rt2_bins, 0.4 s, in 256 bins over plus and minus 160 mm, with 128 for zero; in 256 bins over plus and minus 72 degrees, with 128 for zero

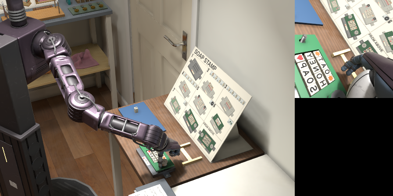R 61 -665 45, 0 0 -100, 99 -13 0, 70, tips 10 -4 104, 20 78 105, 5 78 105, -8 34 55, -18 33 50. Base. Camera -952 -1271 1140, 68 46 -57, 55 -84 -3

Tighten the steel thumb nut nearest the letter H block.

0 141 129 128 128 128 128 62 129 132 128 128 128 128 128 128 128 128 128 128 128 128 128 128 128 128
